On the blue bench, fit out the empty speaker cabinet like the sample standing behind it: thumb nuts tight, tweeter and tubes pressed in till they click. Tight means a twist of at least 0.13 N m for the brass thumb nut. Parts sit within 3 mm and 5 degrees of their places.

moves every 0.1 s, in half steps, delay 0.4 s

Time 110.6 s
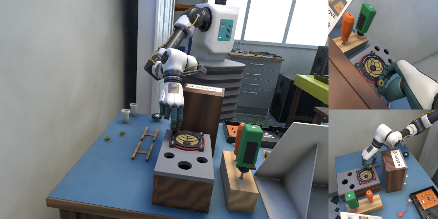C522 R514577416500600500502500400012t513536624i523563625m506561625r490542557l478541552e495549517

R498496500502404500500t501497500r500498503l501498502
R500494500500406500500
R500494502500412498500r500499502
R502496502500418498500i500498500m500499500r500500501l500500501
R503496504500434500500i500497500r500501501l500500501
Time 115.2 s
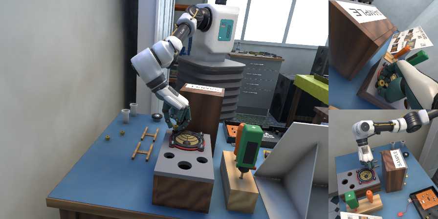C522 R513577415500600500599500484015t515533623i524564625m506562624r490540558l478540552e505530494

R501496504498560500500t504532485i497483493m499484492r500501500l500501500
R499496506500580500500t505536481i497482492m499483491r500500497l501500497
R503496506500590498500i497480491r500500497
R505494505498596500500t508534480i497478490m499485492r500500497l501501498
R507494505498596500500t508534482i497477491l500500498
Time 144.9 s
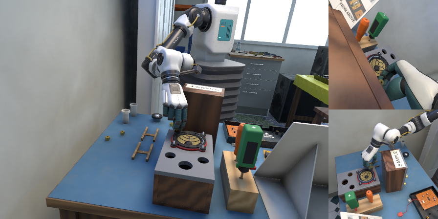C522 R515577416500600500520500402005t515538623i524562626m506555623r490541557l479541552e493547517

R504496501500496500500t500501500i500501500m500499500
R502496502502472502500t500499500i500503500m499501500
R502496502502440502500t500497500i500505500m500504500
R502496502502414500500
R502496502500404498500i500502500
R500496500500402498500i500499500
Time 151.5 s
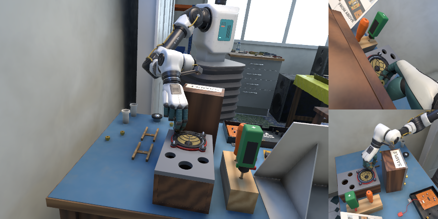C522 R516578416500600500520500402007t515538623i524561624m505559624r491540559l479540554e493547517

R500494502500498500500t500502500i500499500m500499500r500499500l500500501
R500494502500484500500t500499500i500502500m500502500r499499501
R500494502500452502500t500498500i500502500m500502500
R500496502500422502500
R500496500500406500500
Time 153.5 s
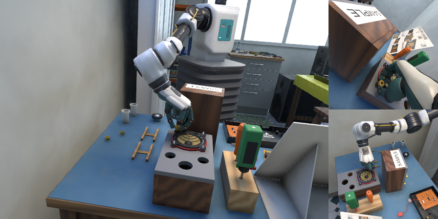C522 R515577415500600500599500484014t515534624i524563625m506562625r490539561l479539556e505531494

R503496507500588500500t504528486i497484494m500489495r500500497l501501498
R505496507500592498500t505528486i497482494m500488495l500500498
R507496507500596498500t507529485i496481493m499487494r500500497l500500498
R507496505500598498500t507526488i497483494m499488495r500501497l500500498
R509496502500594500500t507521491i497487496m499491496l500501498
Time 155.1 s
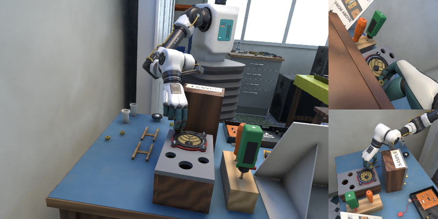C522 R516577416500600500518500402009t515536624i524563625m506557624r490542556l478542551e493548516

R500496500500402500500i500498500m500502500
R500496500500406500500m500501500
R500496502500410498500
R500496502500416500500i500498500
R503494504500430500500
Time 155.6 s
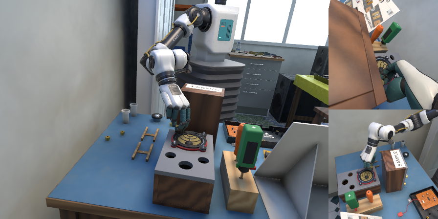C522 R516578416499600500559501419015t514533624i523566625m506560624r490541556l478541551e490542512

R503494504500460500500
R501496506i500498499
R499496506
hold
Rt501501501m501503501r500499510l501498509
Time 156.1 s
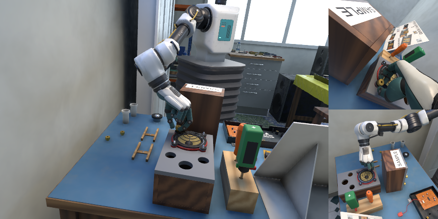C522 R515578415500600500597500477015t514533624i524565626m506561624r490541556l478541551e503533496

Rt501508498i499495499m500498500r500499509l501498508
R501496504500506500500t503524491i498487496m500490496r500500505l501500505
R501496504498530500500t505537480i497479492m499482491r500501498l501501498
R499496504498560502500t505531484i497482493m499485493r500500497
R501496506498580502500t504524489i497484494m499489495r500500497
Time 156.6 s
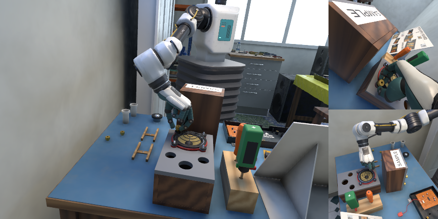C522 R516577415500600500599500483015t514533624i524564625m506562624r490540558l478540552e505531494

R503494506500588500500t504520491m500493497r500500497l500500498
R505494505500592498500i497484495l500500498
R505494505498596498500t504515494i498488497m501498500r500500497l500501498
R507494503498598498500m501499500l500501498
R507494503498592500500t504514494r499501498l500501498
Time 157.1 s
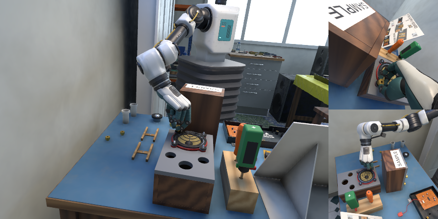C522 R515578416499600500588501453005t514540622i524563625m505555622r491540561l479540556e496537504

R506496501500564500500t503511496i497490497m500500499l500501498
R504494499500530500500t503507497i497492497m500501500r499501499
Rt503505499i497493498m500502501r500501499l500501499
hold
Rt504511496i498491497m501500500r500502499
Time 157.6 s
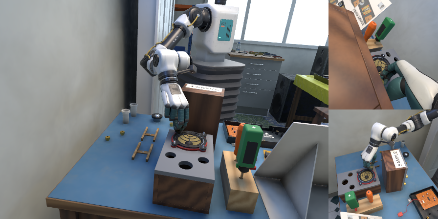C522 R515578416500600500531500405006t514539623i525563626m506557623r490540558l479541552e491546516

R502496502t502506498i500496499m500499500r500501500
R502496502500498500500t500501500i501500500r500499500
R502496502500478500500t500498500i500503500m500502500
R502496502500444500500m500503500
R500498502500416500500
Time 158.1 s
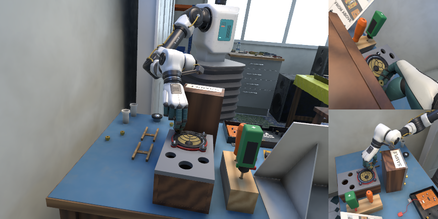C522 R516577416500600500518500402008t514537623i523562625m506558624r490542556l478542551e493548516

R500496502500404500500i500501500m500502500
R500498500500404500500i500499500
R500496500500406500500
R502496502500410500500
R500494502500414500500
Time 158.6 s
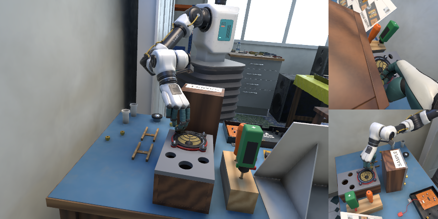C522 R516578416500600500554500416013t514535623i524565625m506560624r490541556l478542551e490543514

R503496504500432500500
R503496506500462500500
R501496506i500498500
Ri500499500
hold
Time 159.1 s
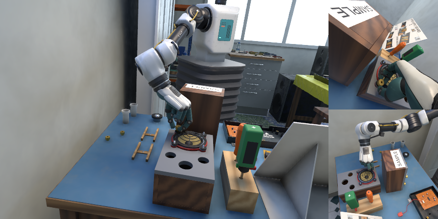C522 R515577415500600500596500474013t514535623i524565626m506560624r490541556l478542551e500535499

Rt501498501i500498499m500503501r500499510l501497509
R501496504500502500500t502507498i499493498m500498500r500499509l501497508
R501496504500508500500t503522492i498486496m500491497r500500505l501499505
R499496504498534500500t505535482i497480492m499483492r500501498l500501498
R499496504498562502500t504527487i497483494m500488494r500500497l501500497
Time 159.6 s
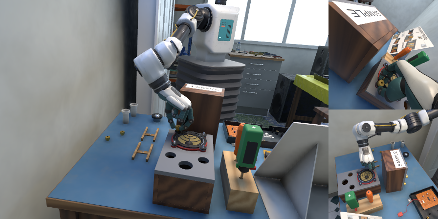C522 R516577416500600500599500484013t514534623i524564626m506561624r490541557l478542551e505531494

R501494506498580500500t503522491i497486495m500491496r500500497l500500498
R503494504500590500500i497485495m500490496r500500497l500501498
R503494504500596498500t503522490i497484494l500500498
R505496503498598500500t503521491i497486495m500490496r500501497l500501498
R505496503498598500500t502514495i497490497m501495498r500501497l500501498
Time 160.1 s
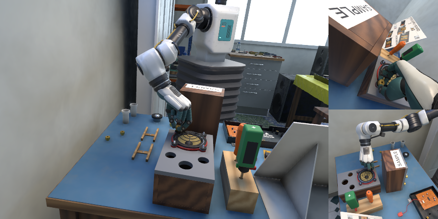C522 R515578416499600500591501459007t515539622i525562625m506559623r490540562l479540556e499536500

R504494501498590500500t501508497i498493498m501498499l500501498
R502494502498560498500r500501498l500501498
Rt501508497i498493498m500498499
Rt502506498i498495498m500499499r499501499
Rr499501499
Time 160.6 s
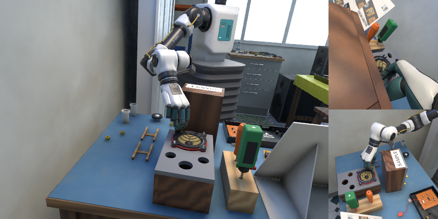C522 R516577416500600500536500407008t515537623i524561625m506559624r490541558l478541553e490544515

Rt502507498
Rt500504499i500497499m500499500
R500496502500496502500t499500500i501500500m500500501r501499500
R500496500502474502500t500498500i500502500m500502500
R500496500502440500500t500498500i500502500m500503500
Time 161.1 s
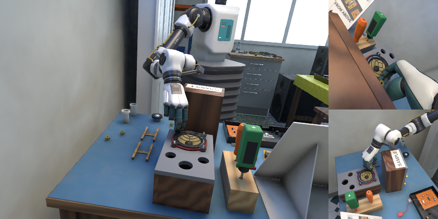C522 R516577416500600499518499402010t515536623i524562625m506560624r490542556l478542551e493548517

R498496500500414500500
R498496502500406500500i500501500m500501500
R500496502500402500500
R502496502500406498500
R502496502500410498500
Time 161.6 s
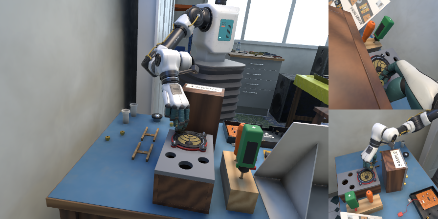C522 R516577416500600501541501409014t515533624i524564625m506562624r491542556l478542551e492545515

R502496502500416500500
R502496502500436500500
R503496504500464500500
R501496506t500499500r500500501l500500501
Rt500498500m500501500r500499502l500498504
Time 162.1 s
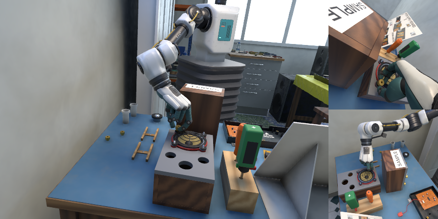C522 R515578416500600500593500462015t515533623i524565626m506562624r491542556l478542551e497537503

Rm500501501r499499506l500499503
Rt500501501i499495500m500502501r499499509l501498508
R501496504500504500500t501510497i499494498m500495498r499500506l501499505
R501496504500512500500t503527489i498486495m499487494r500501501l501500502
R498496502500538502500t506539478i497480491m499480490r500500497l501500497
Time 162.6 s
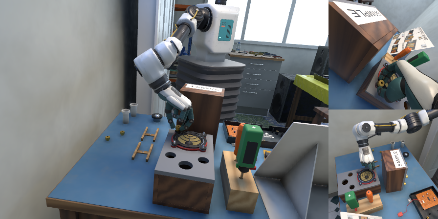C522 R516577416500600500599500484017t515532623i524565625m506563624r491541558l478541553e505531494

R499494504498564502500t504529486i497484494m499486494r500500497l501500497
R501494506498580500500t504523490i497485495m499490496r500500497l501500498
R503492507498590498500t506523490i496483494r500500497l500500498
R503494506498594498500t507523489l500500498
R505494503498598500500i496483494m500489495r500501497l500500498
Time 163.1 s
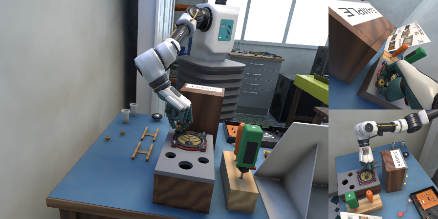C522 R515578415499600501595501469006t514539622i525561625m507559623r490541562l479540556e502533497

R505494503500596500500t507520492i497485495m500491497r500501497l500501498
R506494501500588500500t507517494i497487496m501495498l500501498
R504494501498556500500t506514495i497488496m501497499r500501498
Rt505511497i497491497m501500500l500501499
R504494501500504500500t504507498i498493498m500502501r500501499l500501499
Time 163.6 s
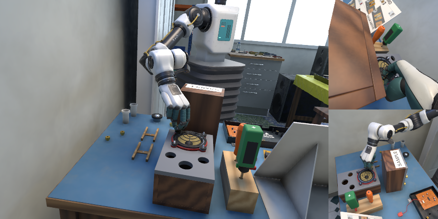C522 R516578416499600500549500413005t513539622i524562625m505556623r490541559l479540553e490542513

Rt503504499i499494498m500504501r499501499
Rt503502499i499496499r500501500
R502496502500498500500t501501499i500498499m500501500
R502496502500494500500t500501500i500501500m500498500r500499500
R500496502500470500500t500499500i500503500m500500499r500499500
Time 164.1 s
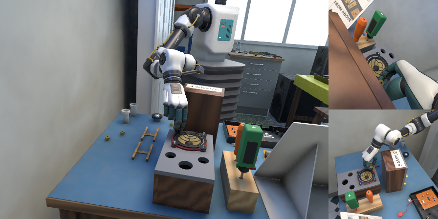C522 R516577416500600500518500402008t515536624i524562626m506557624r490542556l478541551e494548517

R500496502502438500500t500498500i500504500m500502500
R500496502502412500500
R500496500500404500500
R500498500500402500500i500499500m500501500
R500496500500406500500
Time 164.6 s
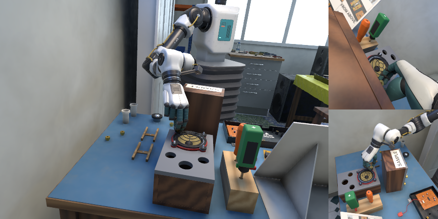C522 R516577416499600500529500404012t514534624i524564626m506559624r490542556l478542551e493547516

R502496502500412498500
R502496502500418500500
R503496504500440500500
R503494506500468500500
Rt501498500m500501500r500499502l500499502
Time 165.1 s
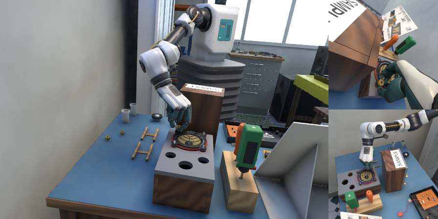C522 R515577416499600500587501451015t514533623i524565625m506561624r490542556l478542551e494538506

Ri500499500m500502501l500499503
Rt501498501r500499506
Rr500499508l501498507
Rt501513497i499493498m500494498r500500506l501499505
R500498502500512500500t503530488i497485495m500486494r500501501l501500502
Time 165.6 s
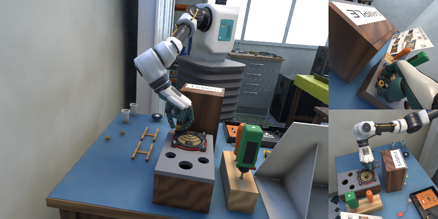C522 R516577416500600500599500484016t515532623i524565625m506562624r490541557l478541552e505531494

R500498502498540502500t506542476i496477490m499478488r500500497l501501497
R499496504498568502500t505534481i497481492m499484491r500500497l501500497
R501496506498584500500t503529485i498481493m499486493r500500497l500500498
R501494504498592498500t502527486r500500497l500500498
R505494503498594498500t502524489i497483494m500488495l500500498
